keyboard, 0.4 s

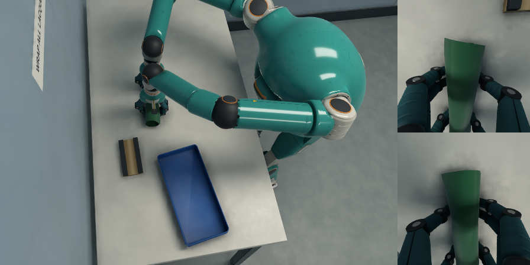R -130 1178 808, -9 100 0, 99 9 8, 39, tips 0 -28 145, 12 29 146, -12 28 146. L -121 1178 693, -8 100 -1, -99 -8 -10, 41, tips 0 29 145, 12 -29 146, -12 -29 147. Base. Camera 1197, 4 89 46, 100 -5 0

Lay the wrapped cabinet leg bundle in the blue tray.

R> r4 s1 x17 thumb 0 5 -1 index 0 -4 -1 middle 0 -4 -1 L> r4 x17 thumb 0 -4 -1 index 0 3 -1 middle 0 3 -1
